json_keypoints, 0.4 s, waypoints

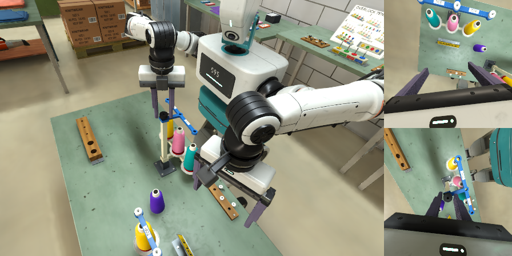R 383 40 1038, 1 0 -100, -89 46 -1, 36. L 409 390 1048, 0 0 -100, 34 -94 0, 128. Base. Camera 610 525 1499, -42 -58 -70, -84 53 6
{"right": {"points": [381.5, 39.1, 1157.6, 407.8, 26.6, 1037.8, 357.7, 52.6, 1037.4]}, "left": {"points": [409.4, 390.3, 1167.8, 434.7, 320.7, 1047.8, 384.3, 459.9, 1047.7]}, "base": [0.0, 0.0, 0.000]}

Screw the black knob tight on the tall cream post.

{"right": {"points": [381.5, 39.4, 1157.2, 391.9, 35.4, 1037.3, 373.4, 44.1, 1037.1]}, "left": {"points": [409.5, 390.3, 1168.0, 434.7, 320.7, 1048.0, 384.3, 459.8, 1047.9]}}
